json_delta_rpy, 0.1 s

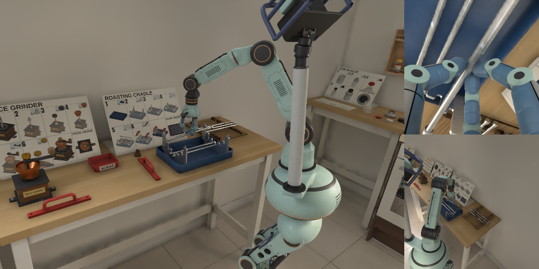R 465 141 1024, 0 0 -100, 94 -34 0, 7, tips 0 -16 147, 8 5 145, -7 5 145. Base. Camera -305 1291 1604, 48 -79 -39, -84 -54 6

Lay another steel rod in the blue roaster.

{"arm": {"position": {"x": -0.1, "y": 0.6, "z": -0.2}, "grip": 0.00}}
